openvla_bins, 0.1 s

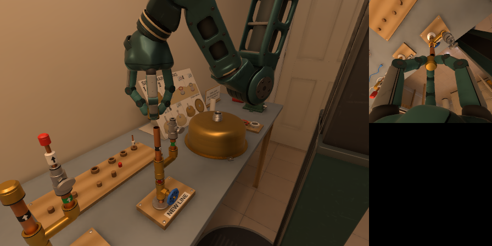R -71 -28 413, -1 89 45, 95 15 -27, 18, tips 0 -16 151, 16 9 152, -15 9 151. Base. Camera 467, 1 -90 -44

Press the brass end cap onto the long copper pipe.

128 128 127 128 128 128 58 128 128 128 128 128 128 128 128 128 128 128 128
